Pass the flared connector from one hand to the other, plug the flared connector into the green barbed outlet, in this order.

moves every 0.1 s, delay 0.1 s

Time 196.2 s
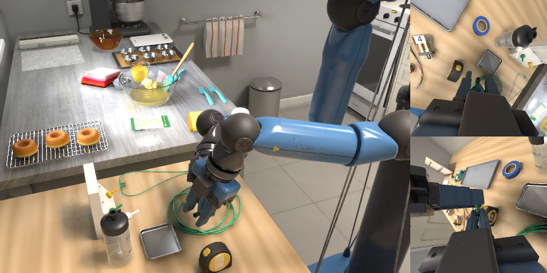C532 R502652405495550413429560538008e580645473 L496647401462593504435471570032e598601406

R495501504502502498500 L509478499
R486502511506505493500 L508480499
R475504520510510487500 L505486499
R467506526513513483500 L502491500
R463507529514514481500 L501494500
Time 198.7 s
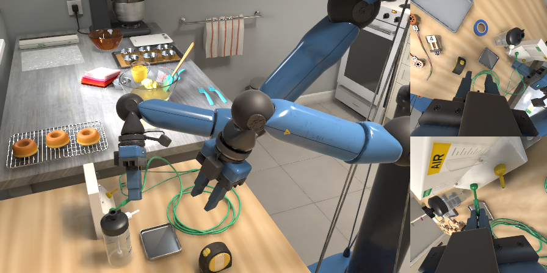C532 R457663430507579440506560580008e531627471 L500636400462593504435471570032e599603406

R493504497
R492505497
R491505497
R490506496
R489507496
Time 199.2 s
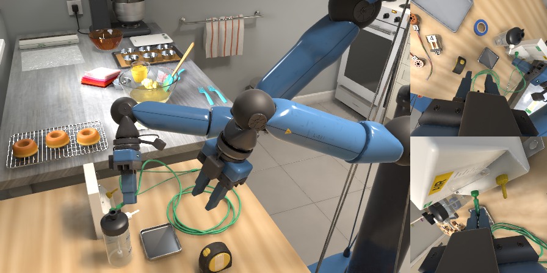C532 R454665429508579440506560580008e528624470 L501636401462592504435470570032e599603406

R489507496
R490506496
L497502500
hold
hold
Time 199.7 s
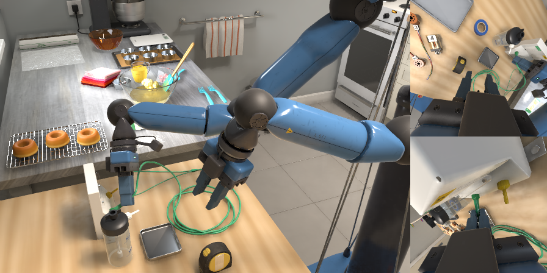C532 R453666429508579440506560580008e526623470 L501636401462592504435470570032e599603406

hold
R494504498
R496503498
R499501499500502501500
R501500500 L498501499
R502499500
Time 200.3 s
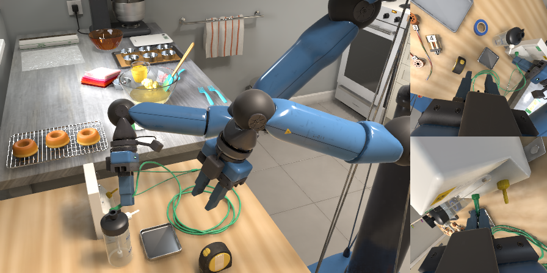C532 R453666429507580440507560580008e528625470 L500637400462593504435471570032e599603406

hold
L501499500
R502499501
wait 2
R501499500
hold
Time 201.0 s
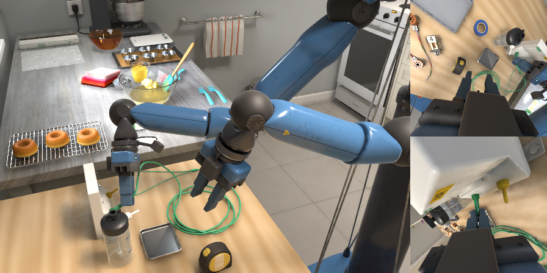C532 R453666429506580440507560580008e529625470 L500637400462593504435471570032e599603406

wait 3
L501499500
hold
hold
R501499500500500500524
hold
hold
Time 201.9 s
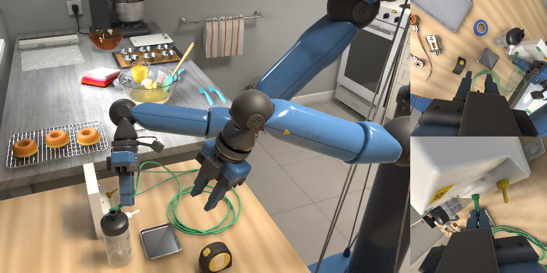C532 R453666429506580440507560580013e529625470 L500636400462593504435471570032e599603406

hold
R500500500
hold
R499498501
R498493506
R497487510
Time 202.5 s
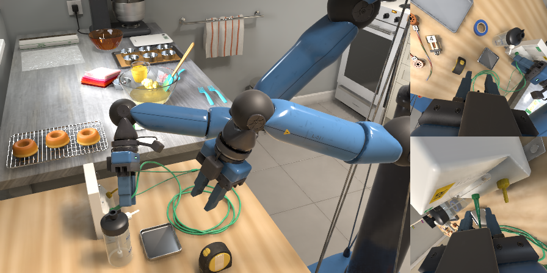C532 R452665429506580440507560580032e528624470 L500636400462593504435471570032e599603406

R496479513
R496472515
R500467515
R504463513
R505465511
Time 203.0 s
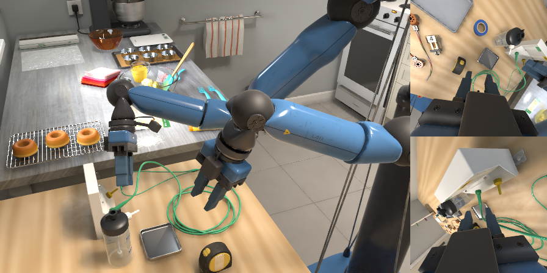C532 R451651436506580440507560580032e526622473 L500636400462593504435471570032e599603406

R504471509500500500500
R502484505
hold
R500500499500500500500
hold
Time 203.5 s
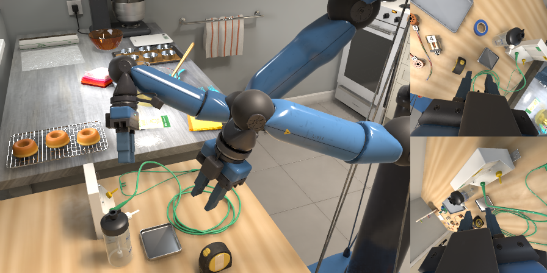C532 R453641440506580440507560580032e525621475 L500636400462593504435471570032e599603406

hold
hold
hold
hold
hold
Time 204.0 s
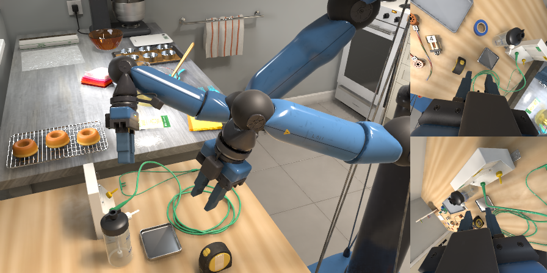C532 R453641439505580440507560580032e525621474 L500636400462593504435471570032e599603406

L500500500
hold
hold
hold
hold
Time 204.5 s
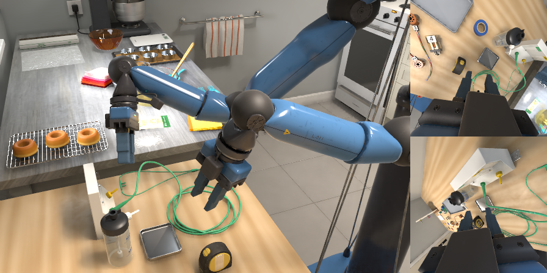C532 R453641439505580440507560580032e525621474 L500637400462593504435471570032e599603406

done
